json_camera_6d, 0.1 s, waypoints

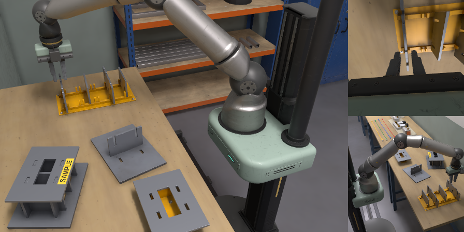R -394 -135 1167, 0 81 58, 94 -20 29, 22. Base. Camera 696, 0 -81 -59
{"arm": {"position": [-0.394, -0.135, 1.167], "rotation": [-0.352, -0.546, 0.760, 0.936, -0.203, 0.287], "gripper": 0.022}, "base": [0.000, 0.000, 0.000]}

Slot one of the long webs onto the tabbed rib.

{"arm": {"position": [-0.394, -0.125, 1.174], "rotation": [-0.354, -0.544, 0.760, 0.935, -0.206, 0.288], "gripper": 0.022}, "base": [0.000, 0.000, 0.000]}
